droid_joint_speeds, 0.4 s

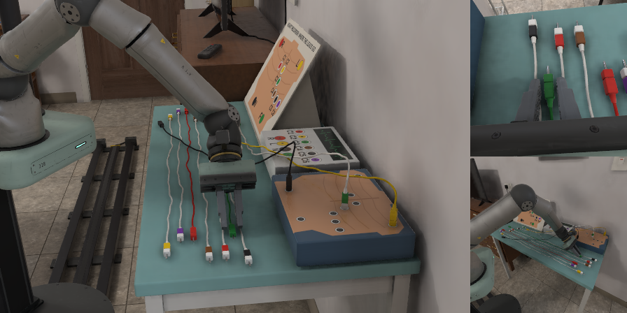R joints 13 54 27 94 -94 59 -49, 680 -74 20, 39 -62 -68, -84 -54 0, 19. Torso joints 442. Base. Camera 1130 -918 567, -42 82 -39, 89 45 -3

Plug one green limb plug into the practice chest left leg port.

[0.00, 0.00, 0.00, 0.00, 0.00, 0.00, 0.00, 1.00, 0.000, 0.000, 0.000, 0.000]
